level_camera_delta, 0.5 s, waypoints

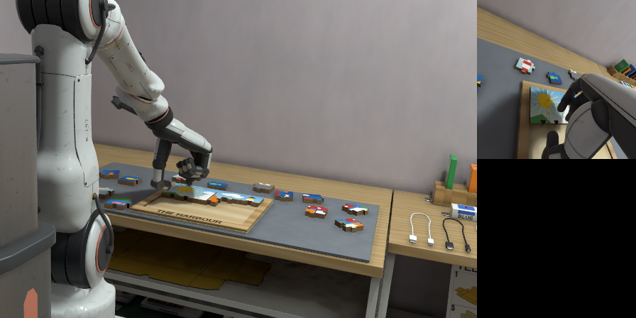R -116 388 1239, 0 100 4, 73 -3 69, 27, tips 24 33 155, 24 101 157, 9 62 105, -14 57 94, -30 55 84. Base. Camera 434, 2 24 97, 100 -8 0

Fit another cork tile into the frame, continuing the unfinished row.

R387501501498568500501t500500500m500501499r500500500l500500499 B500499500
